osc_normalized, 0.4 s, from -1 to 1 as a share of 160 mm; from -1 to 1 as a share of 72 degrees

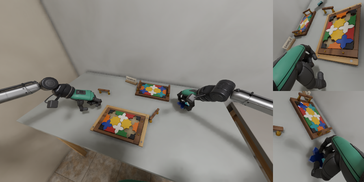R 518 -215 58, 1 -1 -100, 93 36 0, 16, tips 17 24 107, 18 68 108, 6 44 65, -10 41 58, -21 40 53. L 447 298 58, 0 0 -100, -51 86 0, 23, tips 16 -20 106, 16 -74 108, 7 -44 74, -10 -40 66, -21 -39 60. Base. Head 6 33. Camera 151 9 467, 75 9 -66, 10 -99 -1

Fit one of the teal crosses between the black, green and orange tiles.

[-0.262, 0.723, -0.003, 0.002, 0.002, 0.077, 0.96, 0.000, 0.000, 0.000, 0.000, 0.000, 0.000, 0.000, 0.007, -0.017, -0.006, 0.005, -0.005, -0.002, 0.007, -0.011, 0.389, 0.564, -0.025, -0.003, 0.000, 0.405, 0.49, 0.000, 0.000, 0.000, 0.000, 0.000, 0.000, 0.000, 0.000, 0.000, 0.000, 0.000, 0.000, 0.000, 0.000, 0.000, 0.000, 0.000, 0.000, 0.000, 0.000]
